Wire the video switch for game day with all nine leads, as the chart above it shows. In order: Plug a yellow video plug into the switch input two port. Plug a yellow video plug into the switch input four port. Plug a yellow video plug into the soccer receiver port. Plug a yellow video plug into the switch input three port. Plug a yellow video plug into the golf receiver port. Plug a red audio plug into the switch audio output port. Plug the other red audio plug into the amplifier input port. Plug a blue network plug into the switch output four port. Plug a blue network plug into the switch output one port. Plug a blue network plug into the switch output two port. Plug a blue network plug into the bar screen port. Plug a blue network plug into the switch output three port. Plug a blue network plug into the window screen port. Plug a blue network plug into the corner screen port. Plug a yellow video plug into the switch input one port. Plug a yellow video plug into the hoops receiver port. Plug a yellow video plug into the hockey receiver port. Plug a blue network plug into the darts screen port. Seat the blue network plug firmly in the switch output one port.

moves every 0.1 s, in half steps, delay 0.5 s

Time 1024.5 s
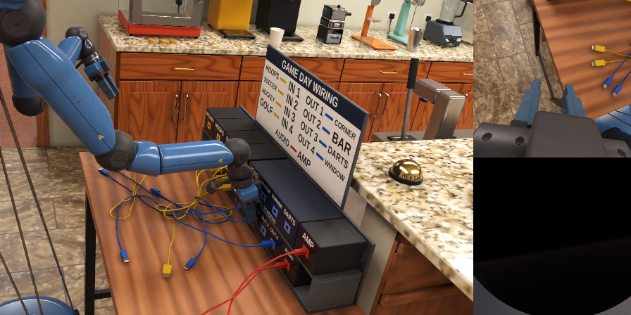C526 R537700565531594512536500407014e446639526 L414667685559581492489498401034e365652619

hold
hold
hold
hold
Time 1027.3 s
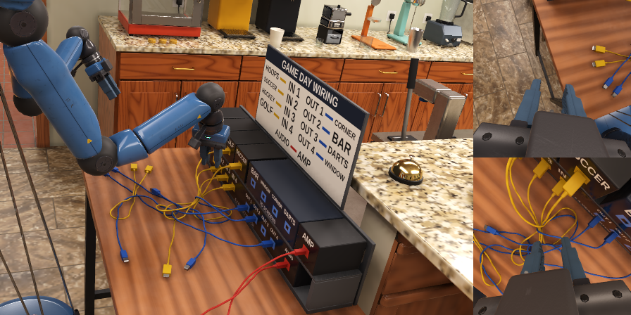C526 R502669585510595529598496480028e434644528 L414667685559581492489498401034e365652619

R456496526501462496500
R456496526501462496500
R456498526501464496500
R456500524501464498500
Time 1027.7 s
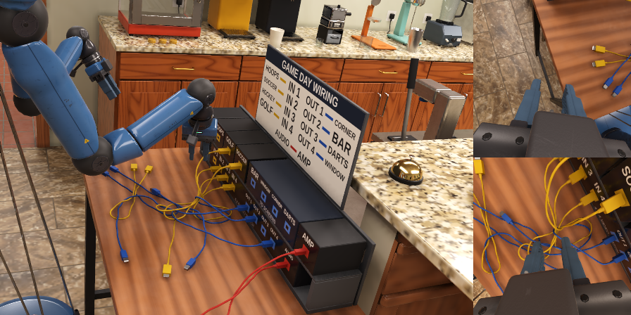C526 R492668591503595530599494509028e432645529 L414667685559581492489498401034e365652619

R456512524500464500500
R457536522497468503500
R461556517493472506500
R470568510491480507500
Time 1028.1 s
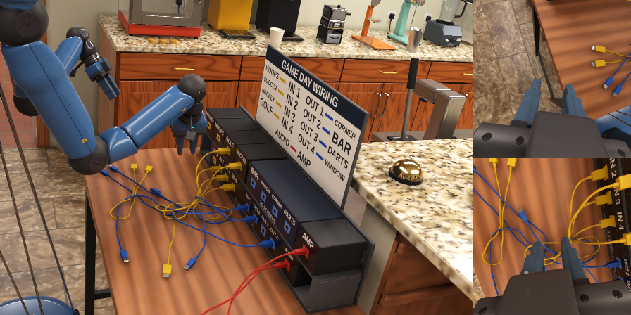C526 R482668596498595531593490537028e429645530 L414667685559581492489498401034e365652619

R479572505488488508500
R481574504486490508500
R484568502487490506500
R489554502490492505500
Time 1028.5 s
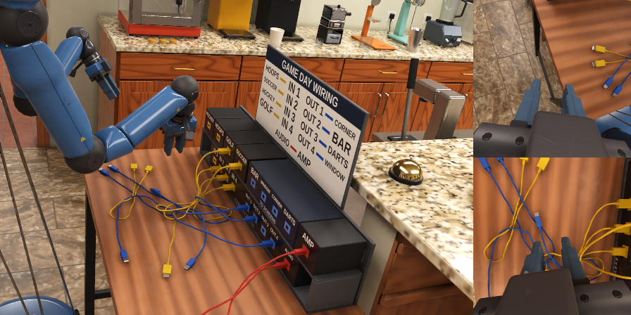C526 R472677602487596526580495560028e427646532 L414667685559581492489498401034e365652619

R490536503494496504500
R496516500
hold
hold
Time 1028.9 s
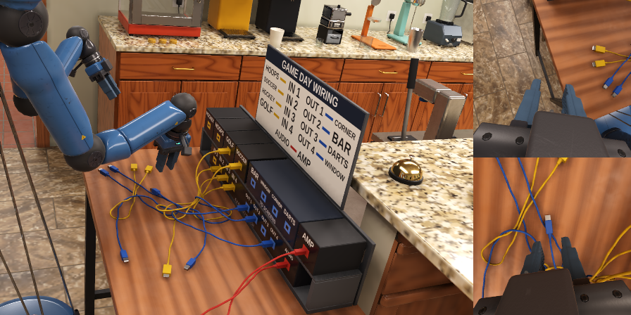C526 R468691602481597516575504566028e426645534 L414667685559581492489498401034e365652619

R498500499
hold
hold
R499500502
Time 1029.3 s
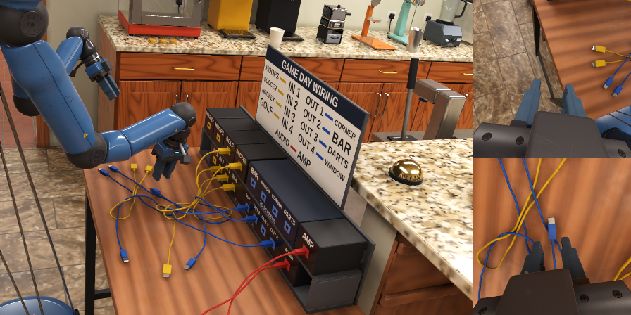C526 R467696603478597513574508567028e427644535 L414667686559581492489498401034e365652619

hold
hold
hold
R497508501497502492500
R495520502492504486500
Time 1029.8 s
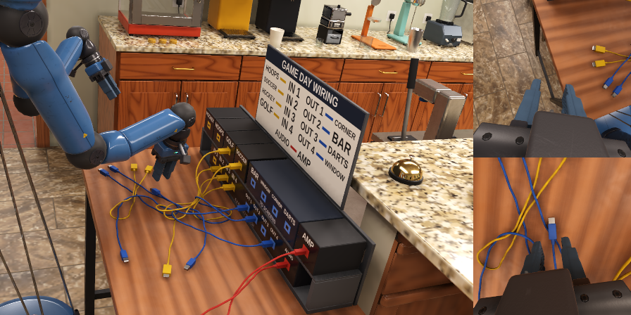C526 R467696602479597513574507567028e427644535 L414667686559581492489498401034e365652619

R493530502488508480500
R492532503487510478500
R492526503489508483500
R495518502492506488500
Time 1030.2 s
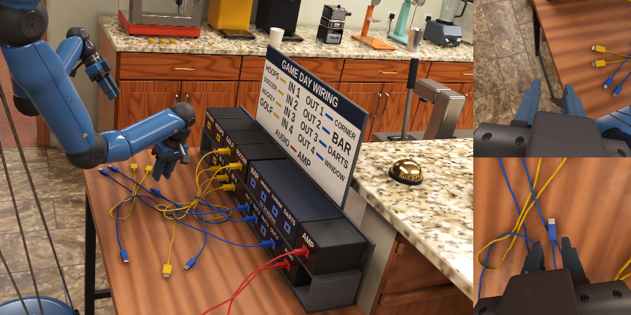C526 R467698603482598511575506566028e426645535 L415667685559581492489498401034e365652619

R497510501497504492500
hold
hold
hold
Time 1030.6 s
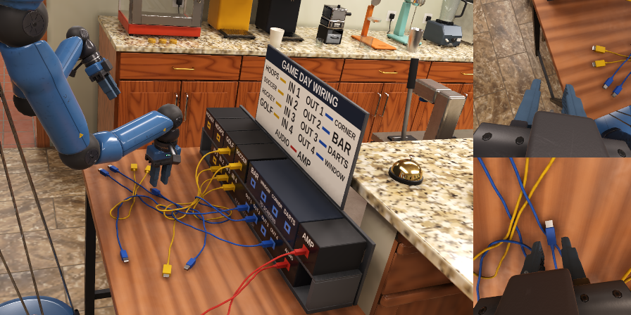C526 R465704604496600503579501561028e422646536 L414667686559581492489498401034e365652619

hold
hold
R500504500
R500510500
R500510500
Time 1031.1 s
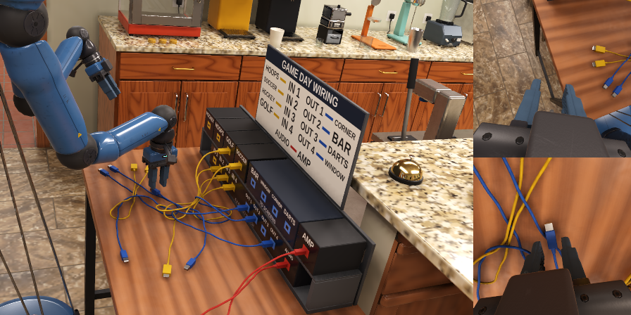C526 R465705604499600502580500560028e421646536 L414667685559581492489498401034e365652619

R501510498
R501510498
R500510500
R500510500
R498510499
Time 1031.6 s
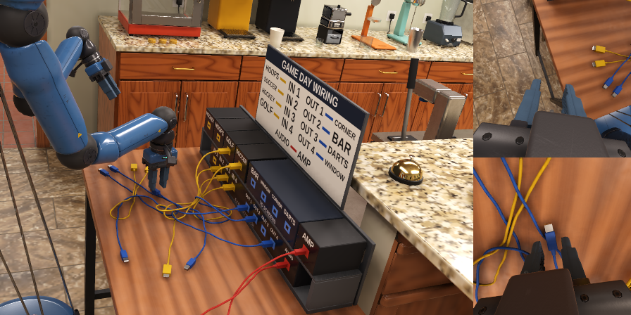C526 R465706604499600502580500560028e421646536 L414667685559581492489498401034e365652619

R498510499
R500510500
hold
hold
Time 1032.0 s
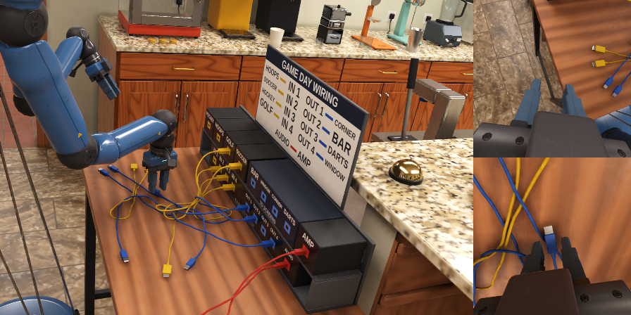C526 R465709604499600502580500560028e421646536 L414667685559581492489498401034e365652619

R500498500500500500472
hold
R500500500
hold
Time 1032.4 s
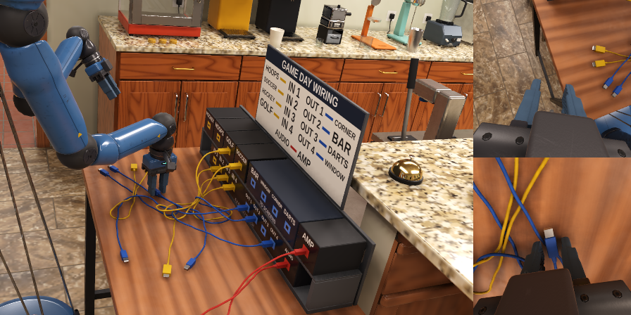C526 R465711604499600502580500560028e421646536 L414667685559581492489498401034e365652619

hold
hold
hold
hold
R500474500
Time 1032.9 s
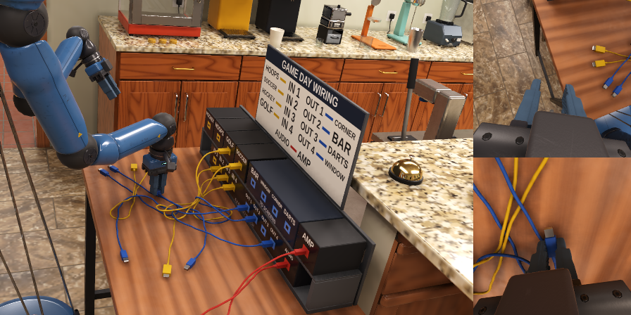C526 R465711604499600502580500560014e421646536 L414667685559581492489498401034e365652619

R503446499503502499500
R508422495508508497500
R514404491512514496500
R519394490516516493500
R521394489516520491500
R527402487514526492500
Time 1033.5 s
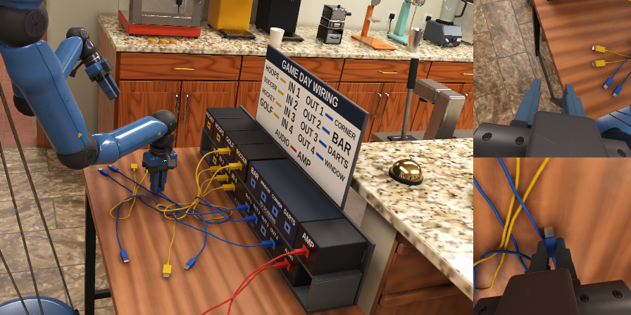C526 R465705604499600503580499560014e421646535 L414667686559581492489498401034e365652619

R534416483511530494500
R539446481505534498500
R542472480502538501500
R541490477499538502500
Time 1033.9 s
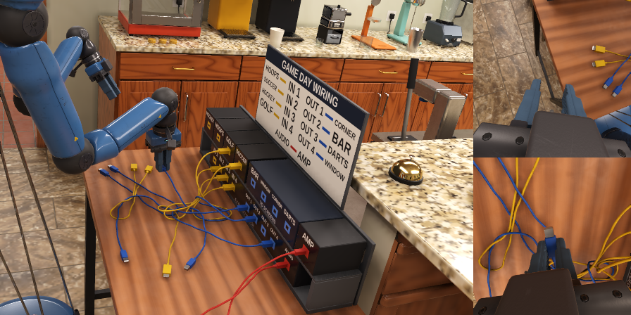C526 R470680601507599516588487546014e420647532 L414667685559581492489498401034e365652619

R541498477499538504500
R541500477499538504500
R538498478499536504500
R538500478499536504500
